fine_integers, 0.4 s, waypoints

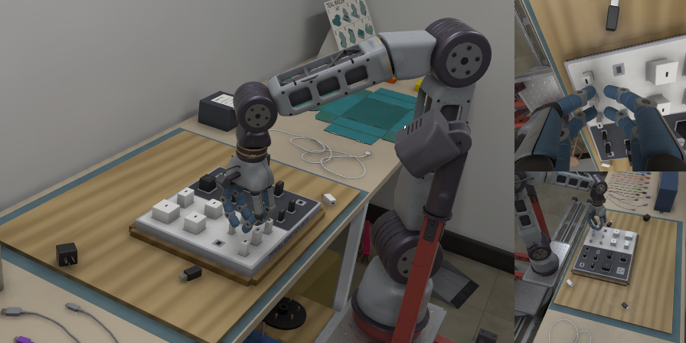R 607 194 108, -1 -7 -100, 98 -18 0, 10, tips 18 -13 146, 18 13 146, -18 13 147, -18 -13 146. Base. Camera 108 1214 789, 39 -81 -45, -87 -48 11
60724,19407,10790,23774,19783,-865,1048,1820,-1330,14647,1842,1318,14649,-1842,1270,14652,-1842,-1255,14645,0,0,0

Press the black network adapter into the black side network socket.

63295,22497,10423,12383,27404,-800,2052,1820,-1780,14653,1842,1838,14652,-1842,1816,14651,-1842,-1804,14647,8,-14,0
